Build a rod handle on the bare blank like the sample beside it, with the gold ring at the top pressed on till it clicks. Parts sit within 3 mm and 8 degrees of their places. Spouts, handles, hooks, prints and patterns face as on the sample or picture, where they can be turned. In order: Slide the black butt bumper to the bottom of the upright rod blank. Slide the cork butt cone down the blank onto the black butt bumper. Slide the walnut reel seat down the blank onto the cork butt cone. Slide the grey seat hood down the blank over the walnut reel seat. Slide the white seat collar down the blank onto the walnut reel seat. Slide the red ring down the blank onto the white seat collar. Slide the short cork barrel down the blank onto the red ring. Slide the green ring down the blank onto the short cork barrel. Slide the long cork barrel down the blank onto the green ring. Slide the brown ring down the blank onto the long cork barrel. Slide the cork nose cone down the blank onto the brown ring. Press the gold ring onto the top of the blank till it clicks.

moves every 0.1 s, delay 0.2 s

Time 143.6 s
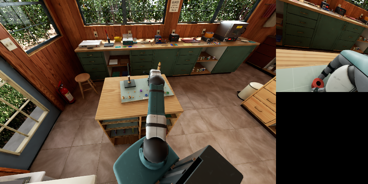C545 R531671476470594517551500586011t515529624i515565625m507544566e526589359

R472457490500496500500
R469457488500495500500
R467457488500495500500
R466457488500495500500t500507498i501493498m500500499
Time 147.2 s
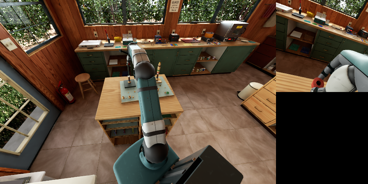C545 R474610460466594508523500597010t516530624i515564625m507545564e505557340

R501532500500502502500
R500536500
R500538500
R500539500500500500500
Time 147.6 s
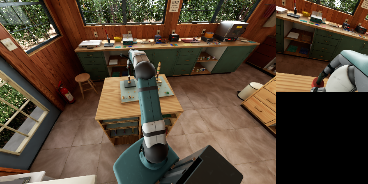C545 R474619460461591512529500596010t516530624i515564625m507545563e506557339

R500538500
R500534500
R500530500
R500523500
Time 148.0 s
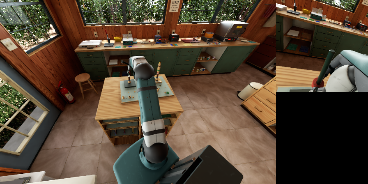C545 R474634460461591512530500596010t516530624i515564625m507545563e505560342

R500516500
R500509500
hold
hold
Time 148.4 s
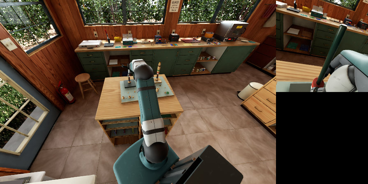C545 R474643460461591512530500596010t516530624i515564625m507545563e505563345

R500502500t500507498i501493498
R500501500t500501500i500499500
Rt500498500i500502500
Rt500496500i500504500
Rt500492500i500507500m500499503
Rt499493500i500507500m500499506
Ri500504500
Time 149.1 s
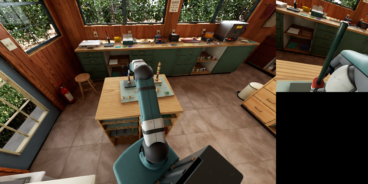C545 R474644459461591512530500596014t516527624i515567625m507545563e505563345

Rm499500506
R501500500m499500505
R506499498500501500500m500500504
R512498494500502500500t499499500i500501500
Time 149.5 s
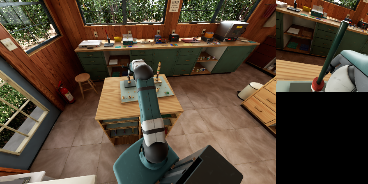C545 R474644459461591512530500596023t516521624i515573625m507544570e505563345

R520498484500503500500m500500502
R526501474500504501500t500499500
R525504464500504501500
R520507458500504502500
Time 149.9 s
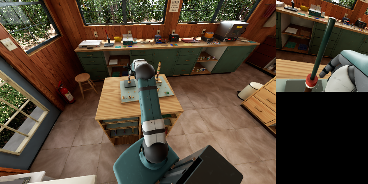C545 R479643456461591513532500595024t515520624i515574625m506544574e507559342

R515510454501504502500
R511512453501503502500
R508513453500502502500
R505514453500502502500
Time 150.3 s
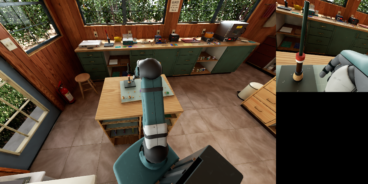C545 R488646439460590517538499592024t515520624i515574625m506543574e511549331

R503515452
R500516453500500501500
R498518458500500501500
R495519464500499501500
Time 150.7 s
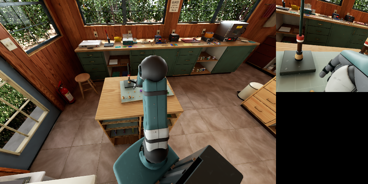C545 R491652418458589519541499591024t515520624i515574625m506543574e512542321

R493516477
R493511490499498500500
R495506497
hold
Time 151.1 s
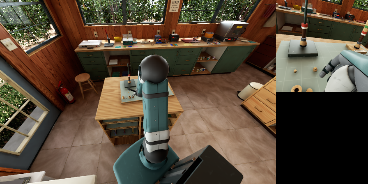C545 R489659403456588520540499592024t515520624i515574625m506543574e511541318

hold
hold
R496503502500499500500
R491506504500498500500
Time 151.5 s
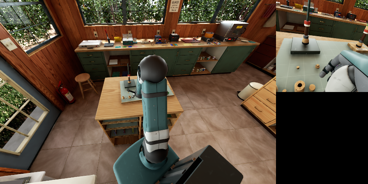C545 R488661402456588518539500592024t515520624i515574625m506543574e511541319

R483510507500497500500
R477514509500495500500
R480517507500496500500
R486518504
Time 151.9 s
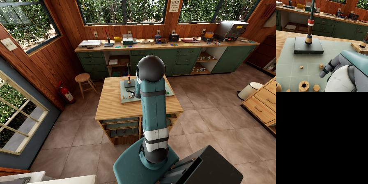C545 R484663403456588517536500593024t515520624i515574625m506543574e509543322

R493515502500499500500
R498510501
R500505500
hold
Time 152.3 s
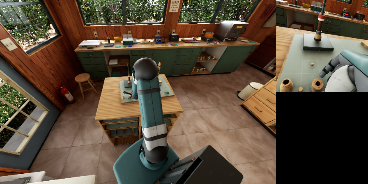C545 R478671406455588515532500595024t515520624i515574625m506543574e505548329

hold
Rt500505500i500496500
hold
Ri500496500
